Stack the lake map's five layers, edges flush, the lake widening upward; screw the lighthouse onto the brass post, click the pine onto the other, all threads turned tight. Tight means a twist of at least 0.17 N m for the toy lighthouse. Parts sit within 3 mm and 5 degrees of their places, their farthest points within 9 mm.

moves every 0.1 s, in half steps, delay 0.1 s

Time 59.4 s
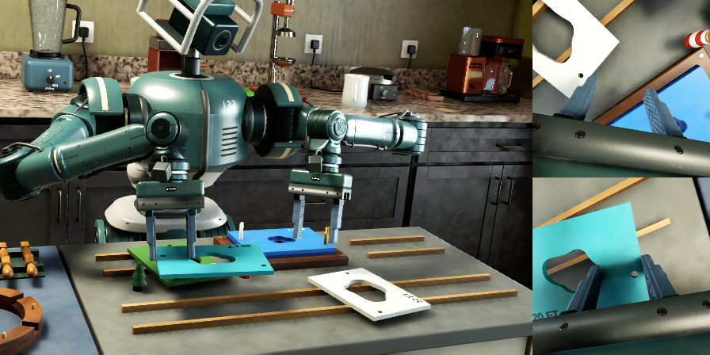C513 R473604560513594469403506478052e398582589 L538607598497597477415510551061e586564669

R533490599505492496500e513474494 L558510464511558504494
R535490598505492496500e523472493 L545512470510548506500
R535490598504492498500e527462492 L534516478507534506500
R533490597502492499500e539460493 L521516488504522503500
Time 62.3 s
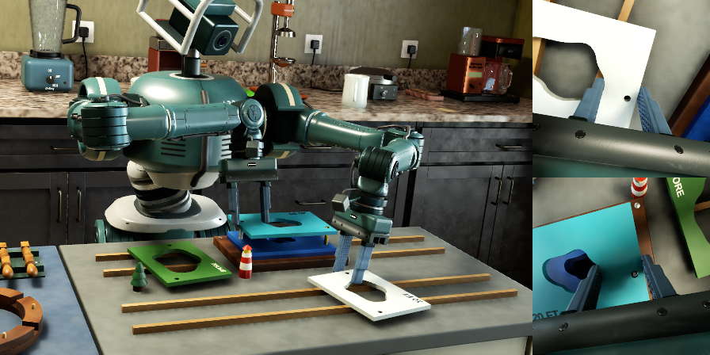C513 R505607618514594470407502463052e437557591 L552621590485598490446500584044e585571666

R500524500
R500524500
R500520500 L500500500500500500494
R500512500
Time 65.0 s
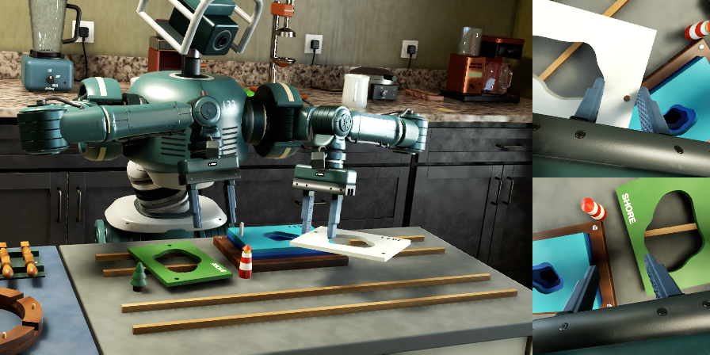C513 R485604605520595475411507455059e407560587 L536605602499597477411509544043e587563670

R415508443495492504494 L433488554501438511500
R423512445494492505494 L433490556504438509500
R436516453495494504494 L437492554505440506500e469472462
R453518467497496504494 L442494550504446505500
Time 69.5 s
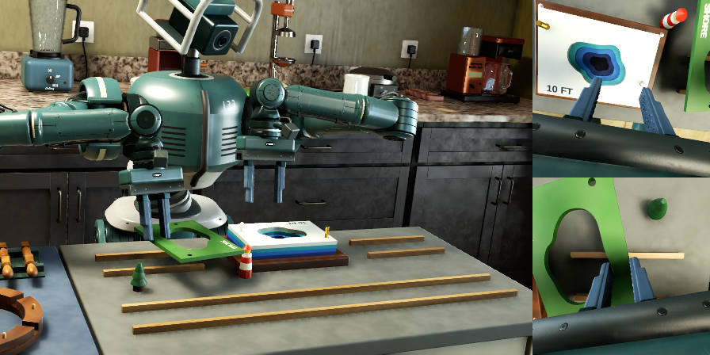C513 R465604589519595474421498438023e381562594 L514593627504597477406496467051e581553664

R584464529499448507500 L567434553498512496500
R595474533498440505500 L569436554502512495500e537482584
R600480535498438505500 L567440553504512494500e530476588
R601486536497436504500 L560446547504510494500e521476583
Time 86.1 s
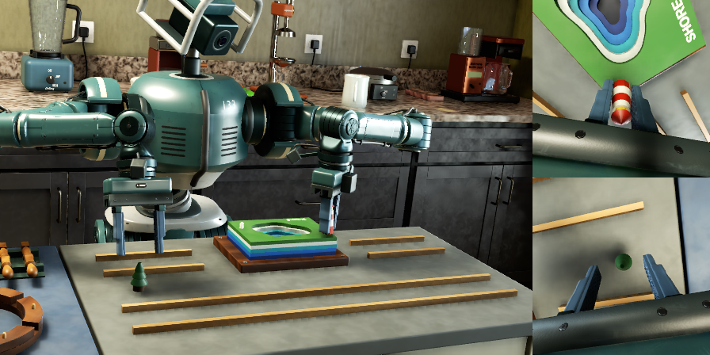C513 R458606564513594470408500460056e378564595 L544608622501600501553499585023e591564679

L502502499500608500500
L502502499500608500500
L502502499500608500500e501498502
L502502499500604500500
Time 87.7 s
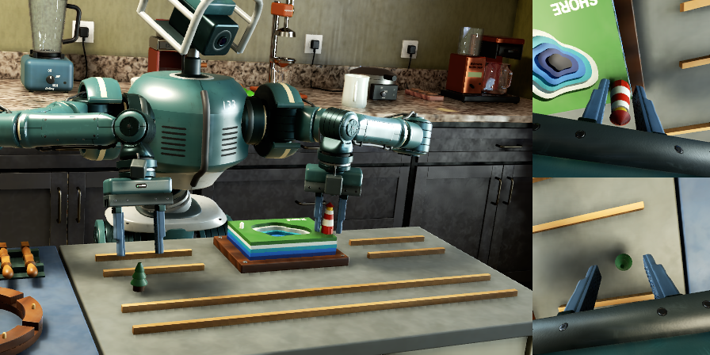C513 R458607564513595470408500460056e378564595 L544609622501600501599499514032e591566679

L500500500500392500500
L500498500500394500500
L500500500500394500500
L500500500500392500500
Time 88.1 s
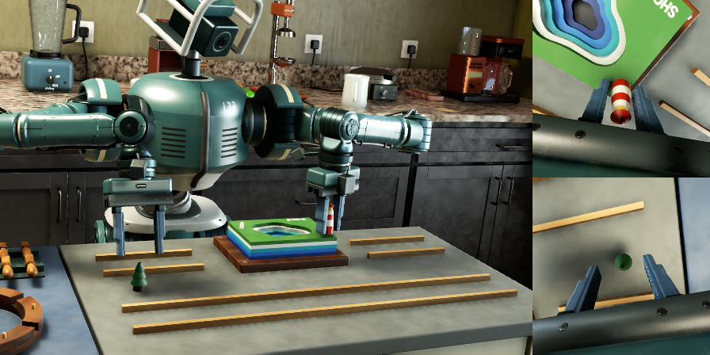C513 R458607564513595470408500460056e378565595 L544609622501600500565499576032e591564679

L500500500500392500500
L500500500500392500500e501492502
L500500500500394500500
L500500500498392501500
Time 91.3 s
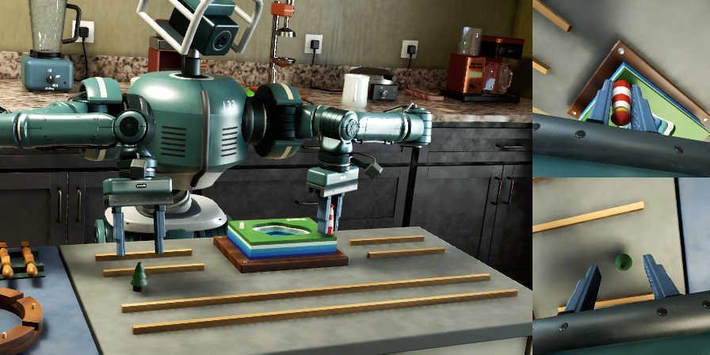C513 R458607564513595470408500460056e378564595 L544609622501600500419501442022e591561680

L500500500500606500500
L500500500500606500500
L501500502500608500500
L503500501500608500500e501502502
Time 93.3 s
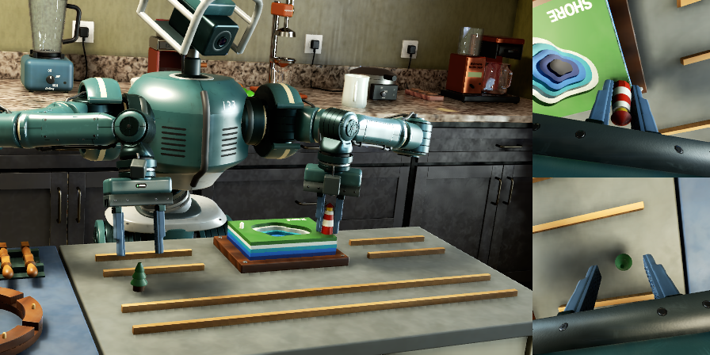C513 R458606564513594470408500460056e378564595 L544609622501600501595500470022e591566679

L502498499500532500500
L502498499500510500500
hold
hold
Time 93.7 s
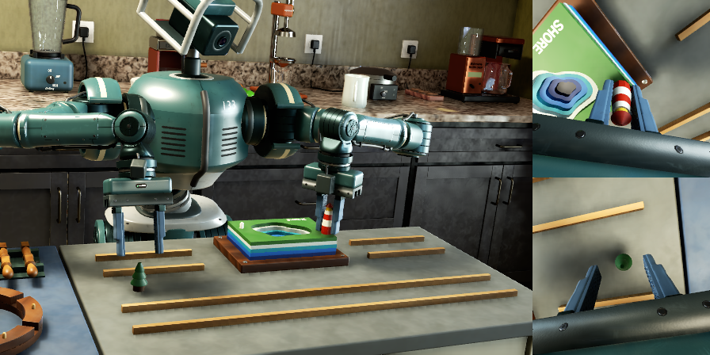C513 R458607564513594470408500460056e378564595 L544609622501600501587500450022e591566679

L502498499500476500510
L502498499500450500500
L500498500500422500500e501494502
L500500500500402500500
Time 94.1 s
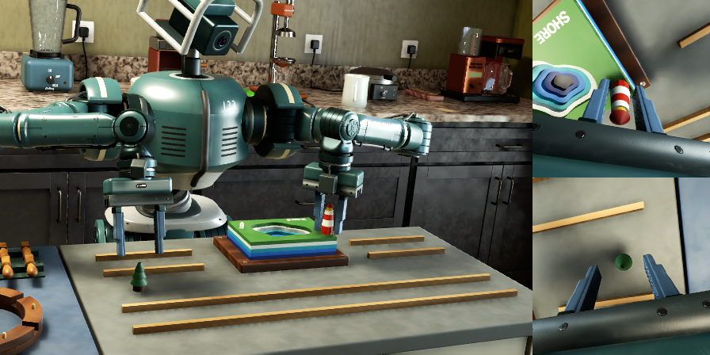C513 R458607564513595470408500460056e378564595 L544609622501600501594499467032e591566679

L499500498500394500500
L500500500500394500500
L498500501500394500500e502490504
L498500501500392500500
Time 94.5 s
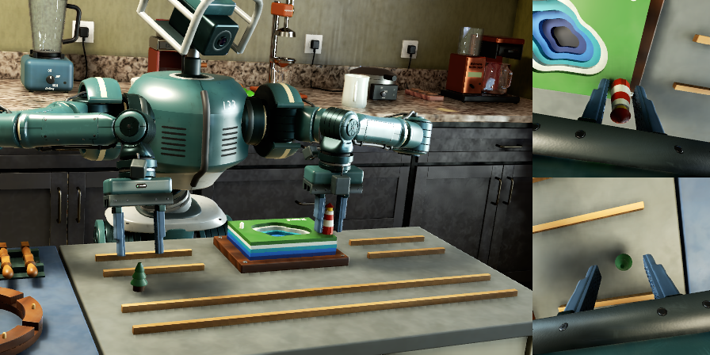C513 R458607564513595470408500460056e378564595 L544609622501600501591499542032e591566679

L500500500500392500500
L502500499498392501500
L500500500498392501500
L500500500500394500500
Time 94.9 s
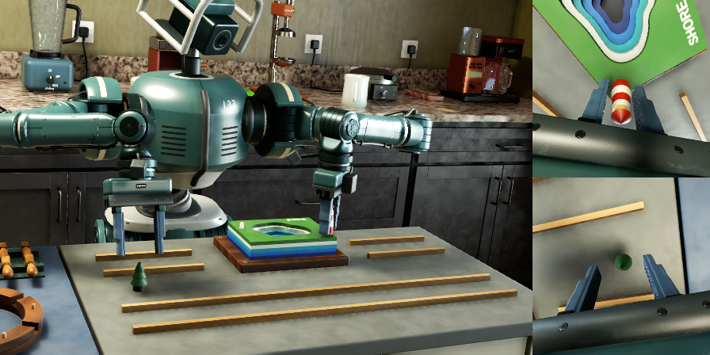C513 R458607564513595470408500460056e378564595 L544609622501600500530499595032e591564679

L500500500500394500500e501492502
L500500500500392500500
L500500500500392500500
L500502500500392500500
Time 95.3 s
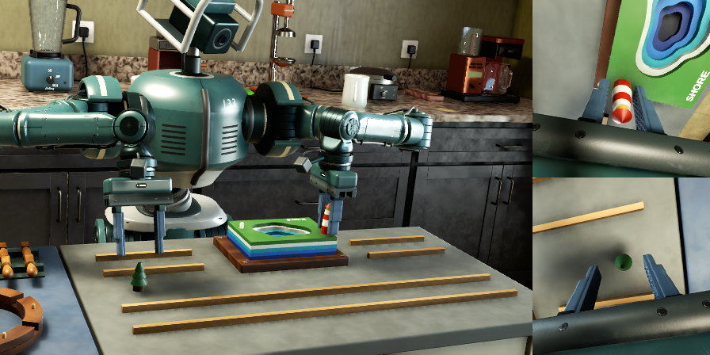C513 R458606564513594470408500460056e378564595 L544609622501600500443500582032e591563680

L500500500500394500500e497490499
L500500500500394500500
L500498500500392500500
L500498500500392500500
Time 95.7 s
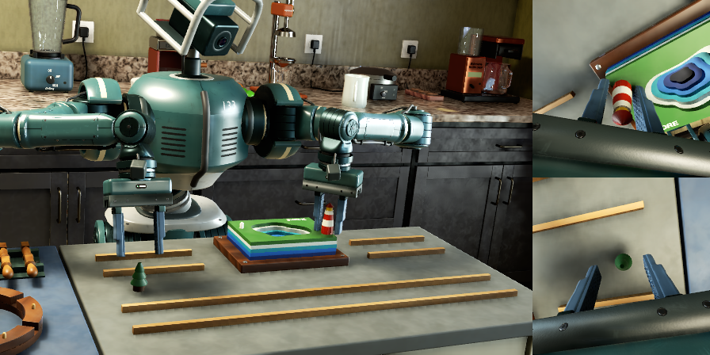C513 R458607564513595470408500460056e378565595 L544609622501600500403501524032e591562680

L500500500500392500500
L500500500500394500500
L500500500500394500500e502492504
L500500500500392500500
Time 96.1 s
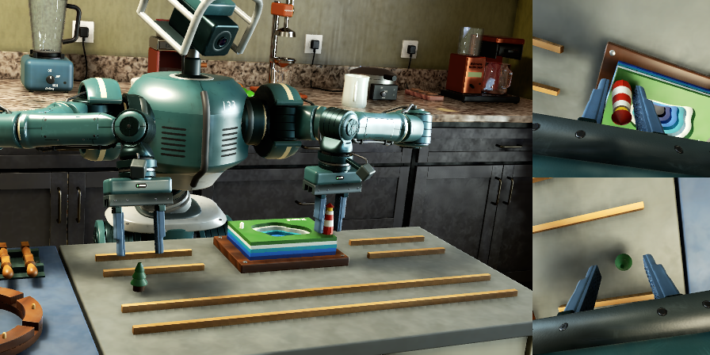C513 R458606564513594470408500460056e378564595 L544609622501600501416501446032e591561680

L500500500500392500500
L500500500500394500500
L500500500500394500500e498488501
L500500500500396500500
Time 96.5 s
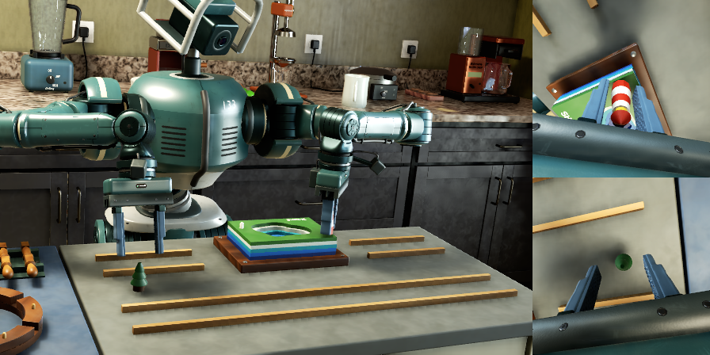C513 R458607564513594470408500460056e378564595 L544609622501600501483501402032e591560680

L500500500500414500500
L500500500500440500494
L500500500500470500500
L500500500500496500494
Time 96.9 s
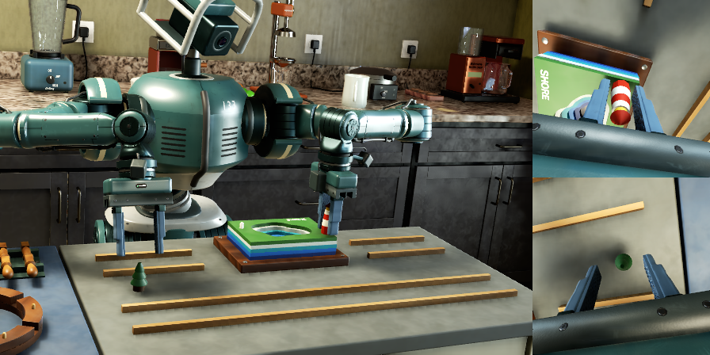C513 R458607564513595470408500460056e378564595 L544609622501600501547500412026e591559680

L500500500500522500500
L499500498500546500494
L499500498500576500500
L500500500500598500500
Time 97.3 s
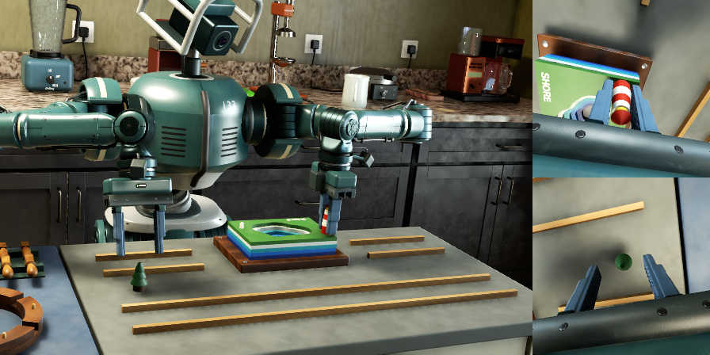C513 R458606564513594470408500460056e378564595 L544609622501600501532500405023e591559680

L500500500500606500500
L500500500500606500500e500500500
L500500500500606500500
L500500500500606500500
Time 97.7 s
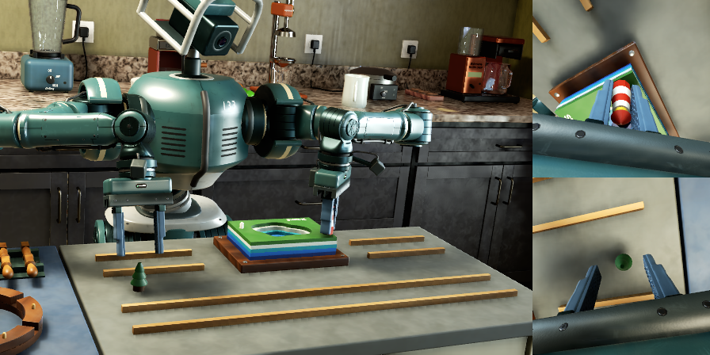C513 R458606564513594470408500460056e378564595 L544609622501600501448501415023e591560680

L500500500500608500500
L500500500500608500500
L500500500500608500500e500500500
L500500500500608500500
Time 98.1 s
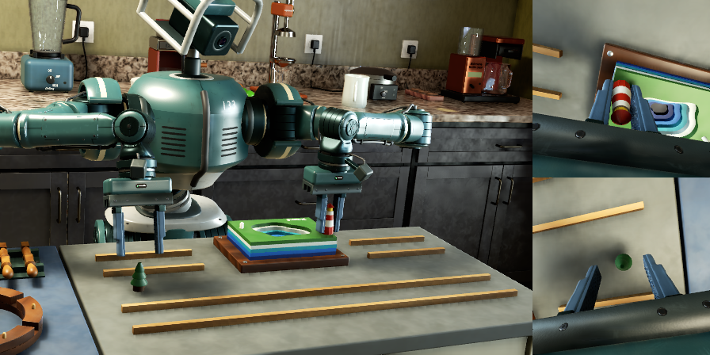C513 R458607564513595470408500460056e378564595 L544609622501600500405501470023e591562680

L501500502500606500500
L503500501500606500500
L503500501500608500500
L503500501500608500500e501502502
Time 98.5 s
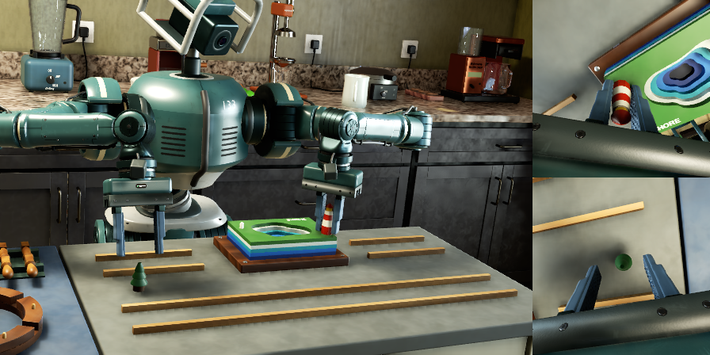C513 R458607564513595470408500460056e378564595 L544609622501600500413501549023e591563680

L503500501500606500500
L503500501500606500500
L503500501500606500500
L502498499500608500500e500500500
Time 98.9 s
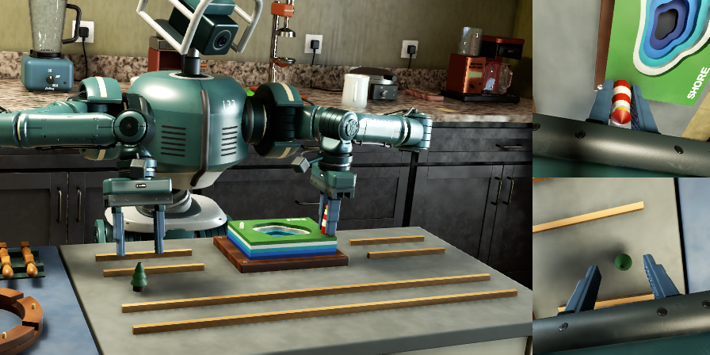C513 R458607564513594470408500460056e378564595 L544609622501600500476500597023e591564679

L502498499500608500500
L502498499500606500500
L502498499500606500500
L502498499500606500500e499502498
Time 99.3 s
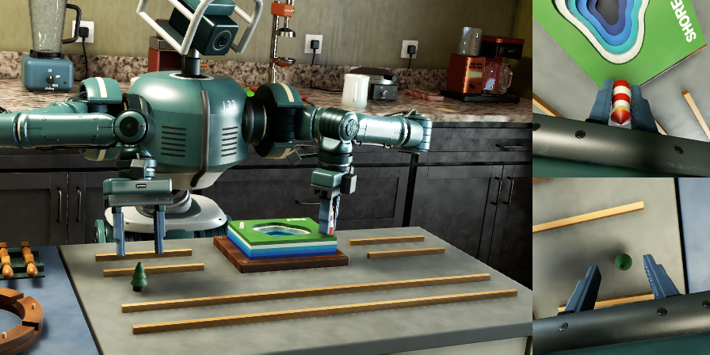C513 R458607564513595470408500460056e378564595 L544609622500600501563499578023e591565679

L502498499499606498500
L502498499499608498500
L502498499500608500500e501498502
L502498499500604500500
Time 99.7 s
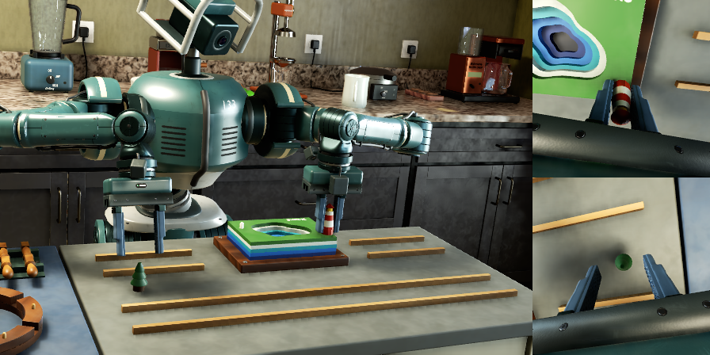C513 R458606564513594470408500460056e378564595 L544609622501600501598499517023e591566679

L502498499500584500500
L502498499500560500500
L502498499500532500500
hold
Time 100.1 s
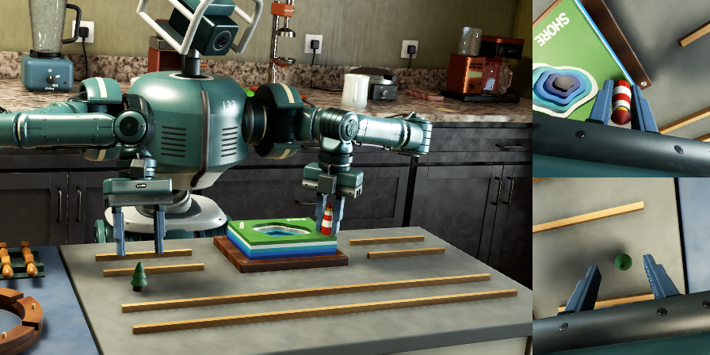C513 R458607564513595470408500460056e378564595 L544609622501600501589500455023e591566679

hold
R500506500 L502498499500476500510
R500516500 L502498499500450500509
R500530500 L500498500500424500500
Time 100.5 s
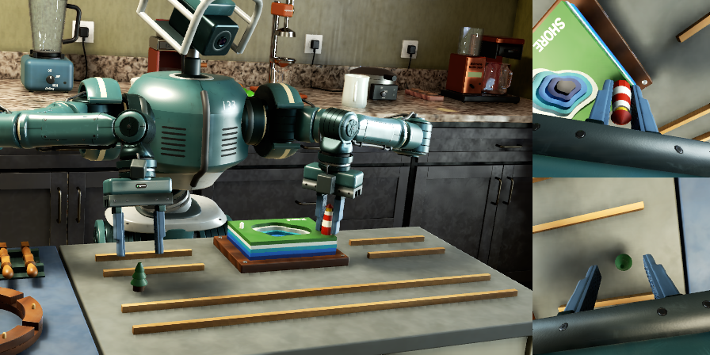C513 R458607564513594470408500460056e378564595 L544609622501600501590500457026e591566679

R501538502 L500500500500404500500
R501542502 L500500500500394500500e502492504
R500544500 L500500500500392500500
R498536501 L498500501500392500500
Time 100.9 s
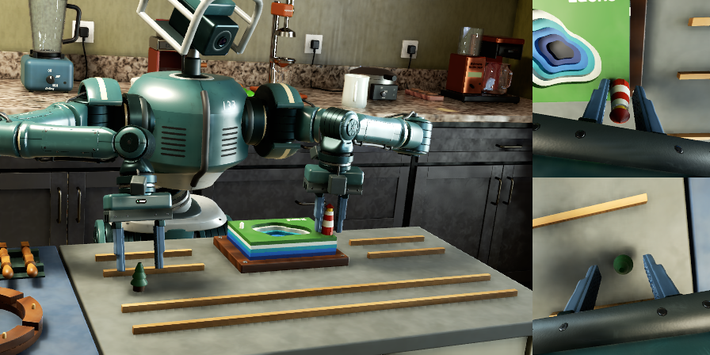C513 R458615564513595470409500460056e377568595 L544609622501600500597499524032e591565679

R500526500499500498500 L500502500500394500500
R500516500 L500500500500394500500
R500510500500500500494 L500500500500392500500e502490504
L500500500500392500500
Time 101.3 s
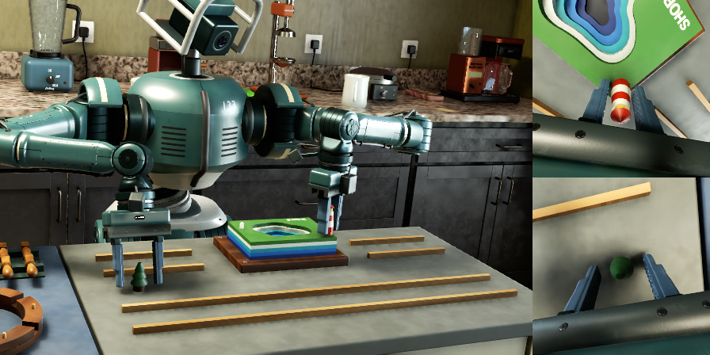C513 R458621564514594470408500460056e377570595 L544609622501600501540499592032e591564679

R500500500500500500494 L500500500500392500500
L500500500500392500500
R500500500500500500494 L499500498498394501500
L500500500498394501500
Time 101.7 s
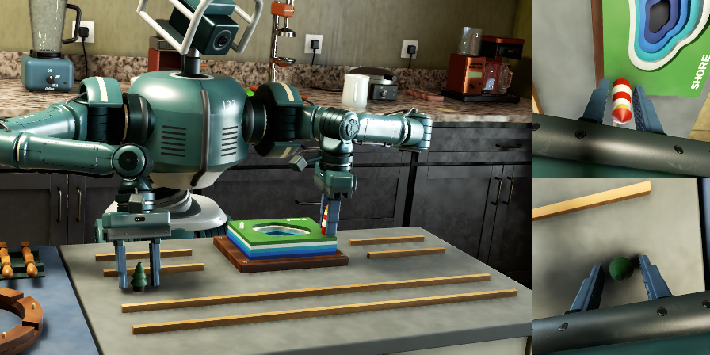C513 R458622564513594470408500460046e377570595 L544609622501600501469500595032e591563679

R500500500500500500494 L500500500500392500500e502492504
L500500500500392500500
R500500500500500500494 L500500500500394500500
L500500500500392500500
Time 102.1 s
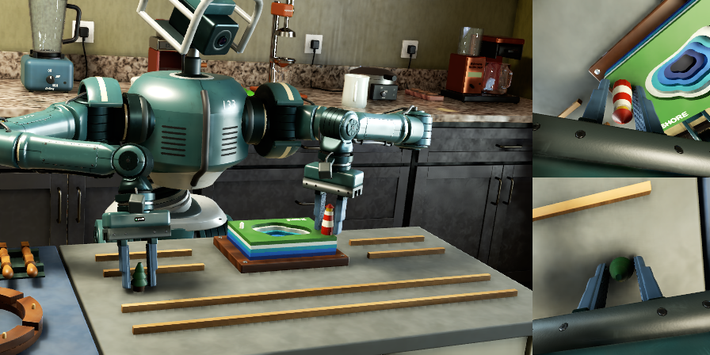C513 R458622564513594470408500460034e377570595 L544609622501600500410501543032e591562680

R500500500500500500494 L500500500500392500500
L500500500500392500500e502490504
L500500500500394500500
L498500501500394500500
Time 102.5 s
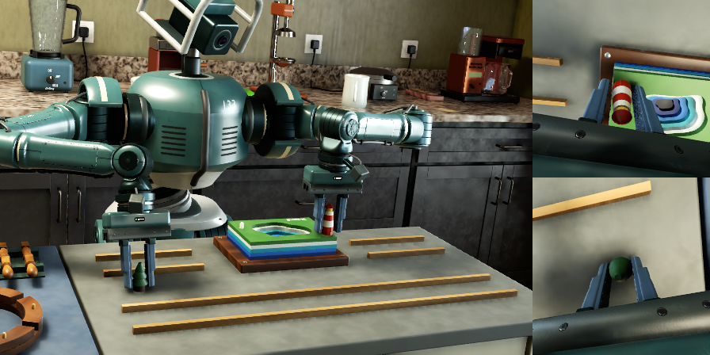C513 R458622564513594470409500460027e377570595 L544609622501600500411501454032e591561680

R500500500500500500494 L498500501500392500500
L500500500500392500500
L500500500500394500500e498488501
L500500500500392500500
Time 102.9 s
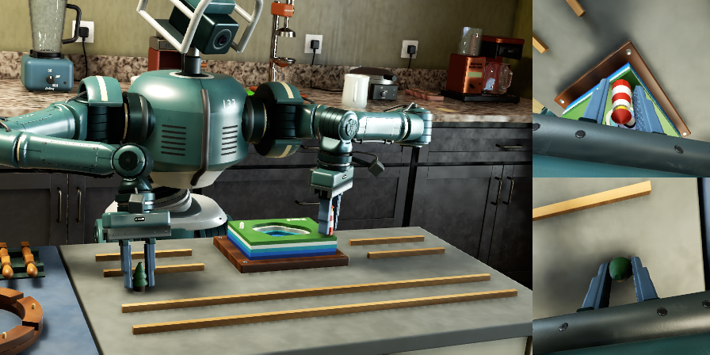C513 R458622564513594470408500460027e377570595 L544609622501600501473501404032e591560680

L500498500500396500500
L500500500498416501500
L500500500500440500494
L500500500500468500500
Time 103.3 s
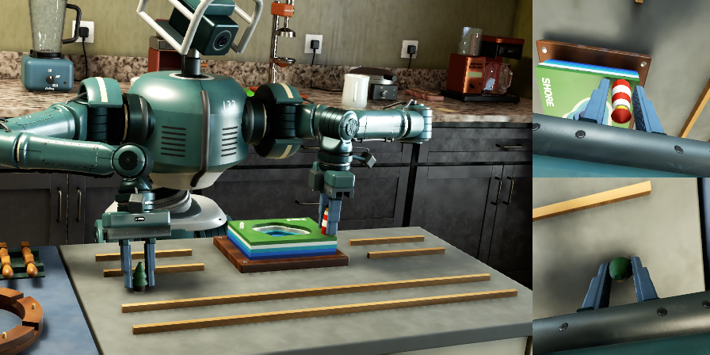C513 R458622564513594470409500460027e377570595 L544609622501600500536500407032e591559680

L500500500500494500500
L500500500500522500494
L500500500500546500500
L500500500500572500500
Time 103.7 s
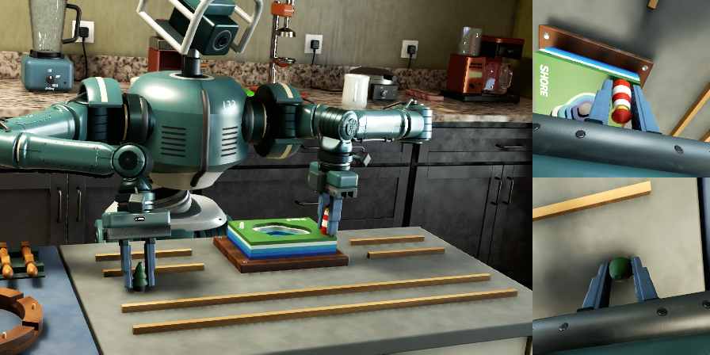C513 R458622564513594470408500460027e377570595 L544609622501600500538500408023e591559680

L500500500500592500500
L500500500500600500494e500500500
L500500500500602500500
L500500500500602500500
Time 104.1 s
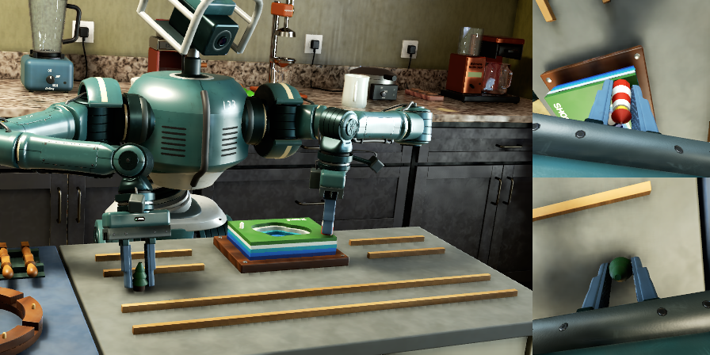C513 R458621564513594470409500460027e377570595 L544609622501600500480500402023e591560680

L500500500500602500500
L500500500500602500500
L500500500500602500500e500502500
L502500499500602500500
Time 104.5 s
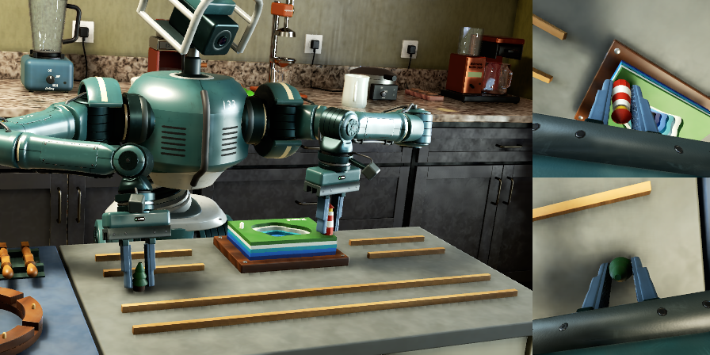C513 R458622564513594470408500460027e377570595 L544609622500600500412501453023e591561680

L502500499500602500500
L502500499499602498500
L502500499499602498500
L502500499499602498500e501496502
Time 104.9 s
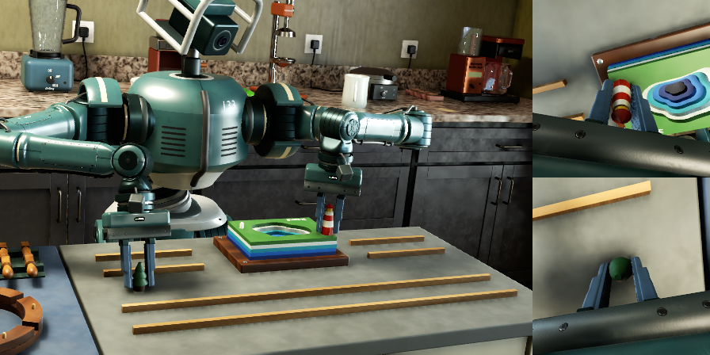C513 R458622564513594470409500460027e377570595 L544609622500600500404500529023e591563680

L502500499499602498500
L502500499499602498500
L502500499499602498500
L502500499499602498500
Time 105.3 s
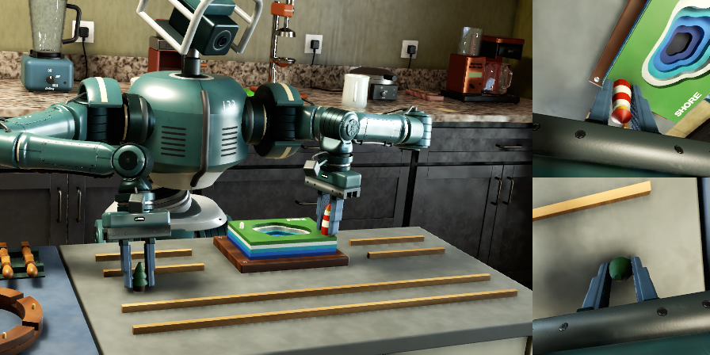C513 R458622564513594470409500460027e377570595 L544609622500600501452499588023e591563679

L502500499499602498500
L502498499499602498500
L502498499499602498500e500498500
L502498499498602501500
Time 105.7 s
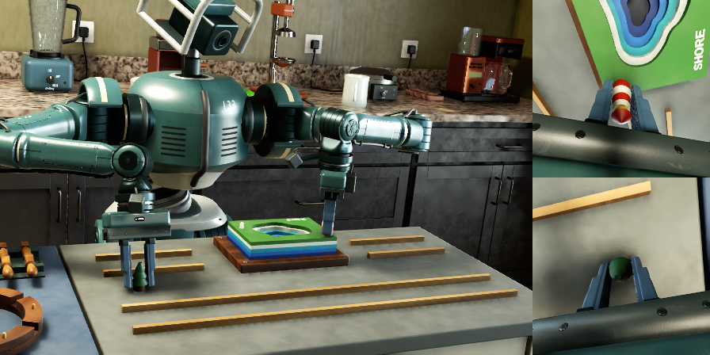C513 R458622564513594470409500460027e377570595 L544609622501600501518499598023e591565679

L502498499498602501500
L502498499498602501500
L502498499498602501500
L502498499498602501500e502500504
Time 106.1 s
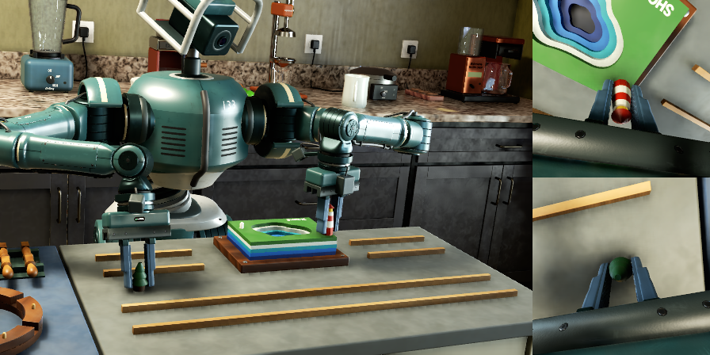C513 R458622564513594470408500460027e377570595 L544609622501600501587499549023e591566679

L502498499498600501500
L502498499498580501500
L502498499498558501500
L502498499500532500500
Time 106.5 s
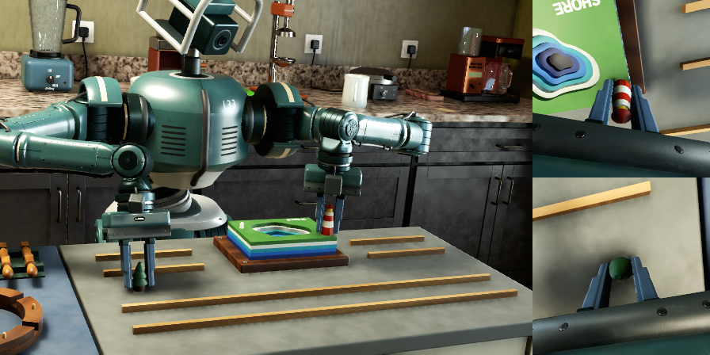C513 R458622564513594470408500460027e377570595 L544609622501600501599499485023e591566679

hold
hold
L502498499500514500500
L502498499500528500500
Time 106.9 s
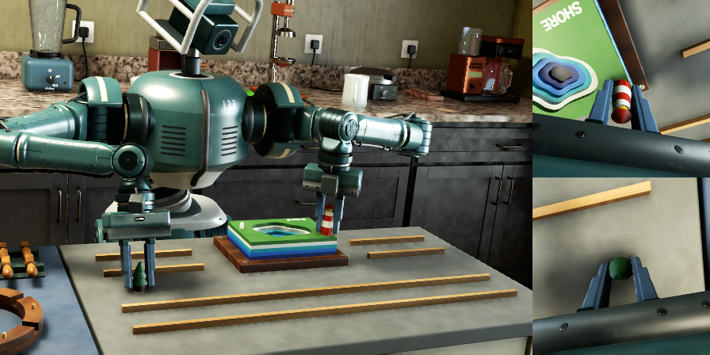C513 R458622564513594470409500460027e377570595 L544609622501600501597499476023e591566679

L502498499500532500500
L502498499500530500500
L502498499500520500500
hold
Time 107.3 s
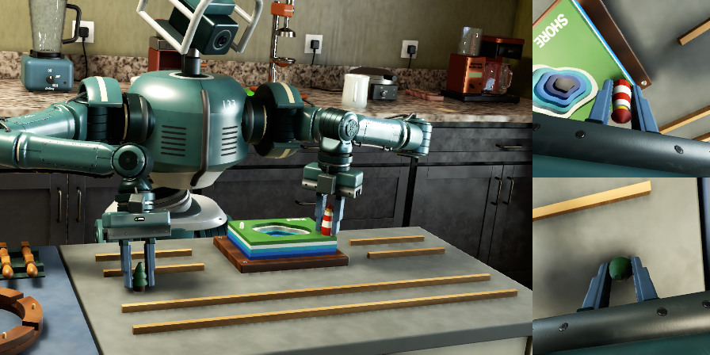C513 R458622564513594470409500460027e377570595 L544609622501600501589500455023e591567679

hold
L502498499498478501510e503494505
L502498499498452501509
L500500500500428500500
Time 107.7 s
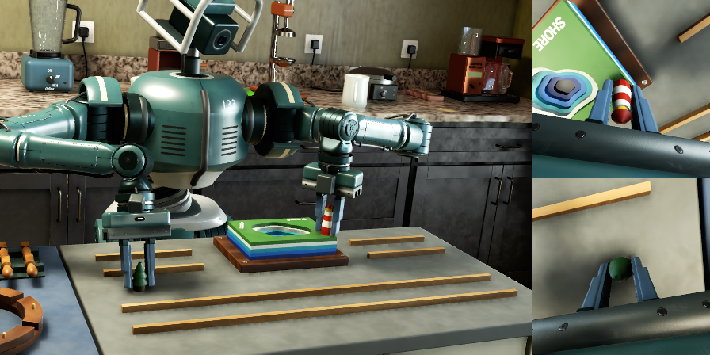C513 R458621564513594470409500460027e377570595 L544609622501600500591499458027e591566679

L498502501500408500500
L500500500500400500500e501494502
L500500500500398500500
L500500500500398500500
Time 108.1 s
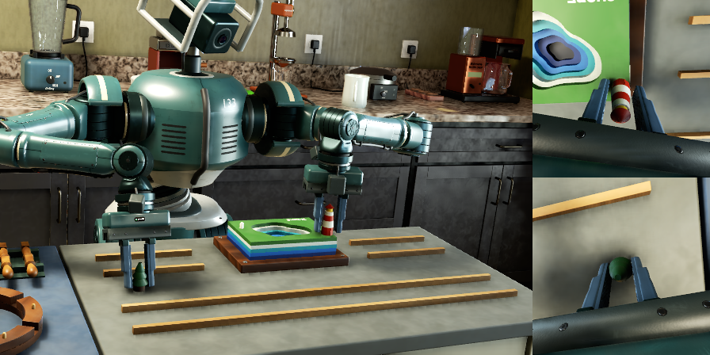C513 R458622564513594470409500460027e377570595 L544609622501600500598499521032e591565679

L500500500500398500500
L500498500500398500500e502494504
L500498500498398501500
L500500500498398501500
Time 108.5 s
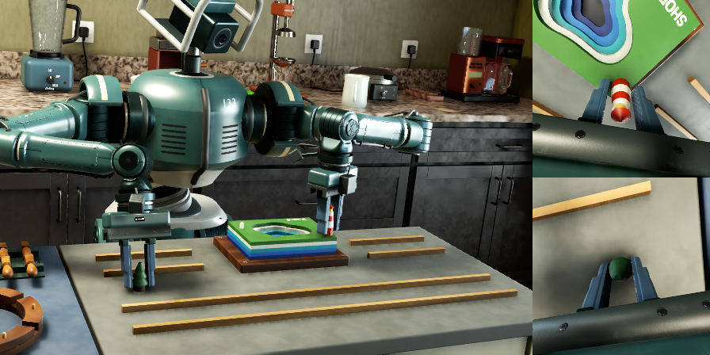C513 R458622564513594470408500460027e377570595 L544609622501600500555499584032e591565679

L500500500501398502500
L500500500501398502500e501494502
L500500500500398500500
L500500500500398500500
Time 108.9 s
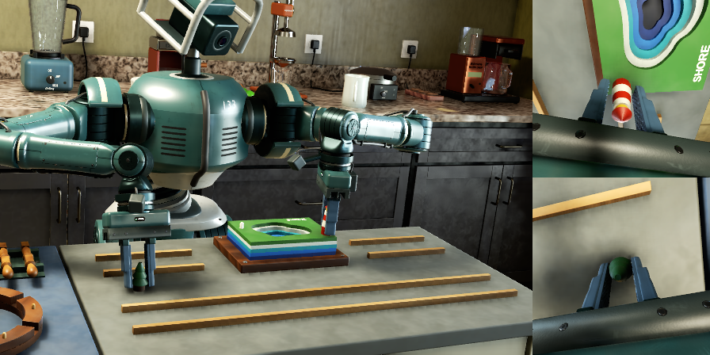C513 R458622564513594470409500460027e377570595 L544609622501600501480499598032e591564679

L500502500500398500500
L500500500500398500500e502492504
L500500500500398500500
L500500500500398500500
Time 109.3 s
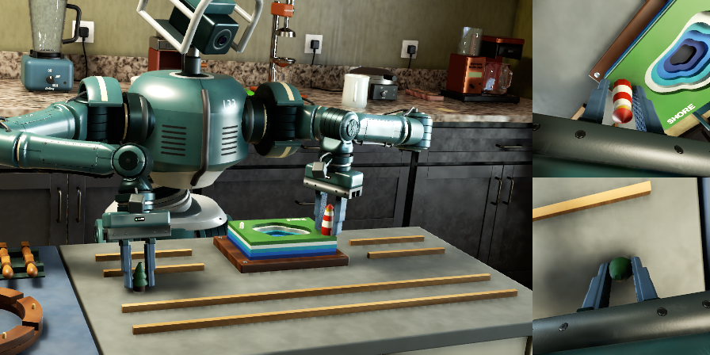C513 R458621564513594470409500460027e377570595 L544609622501600500412500547032e591562680

L500500500500402500500
L500498500500420500500
L500500500500442500494
L500500500500470500500
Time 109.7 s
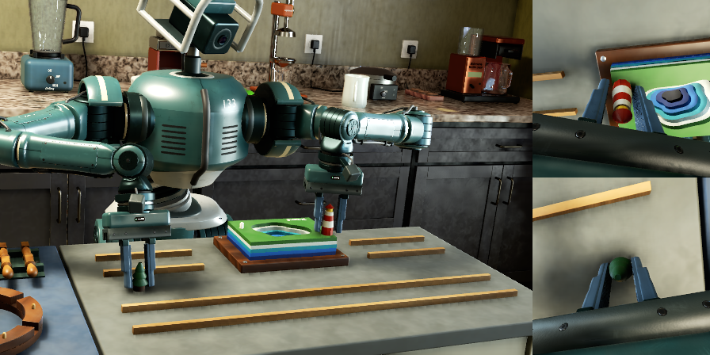C513 R458622564513594470408500460027e377570595 L544609622501600500401501483032e591562680

L500500500500496500500
L500500500500522500500e497492499
L500500500500542500500
L498498501500566500500
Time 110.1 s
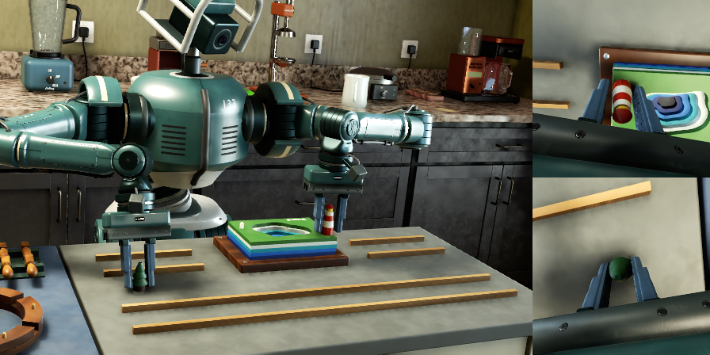C513 R458622564513594470408500460027e377570595 L544609622501600500402501482031e591562680

L500500500500586500494
L500502500500594500500
L502502499500596500494
L502502499500598500500e500500500
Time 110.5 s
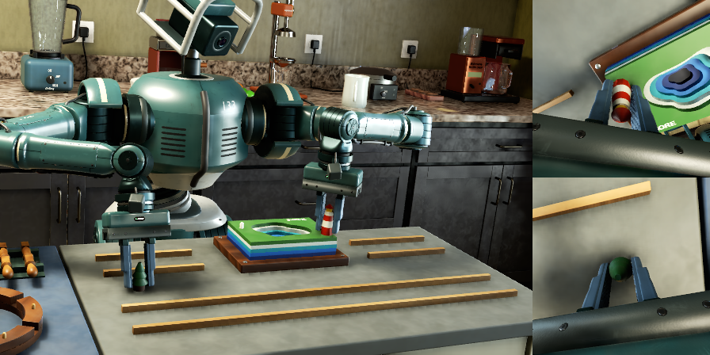C513 R458622564514594470409500460027e377571595 L544609622501600500408500540024e591563680

L502502499500598500500
L503500501499598498500
L503500501499600498500
L502500499500600500500
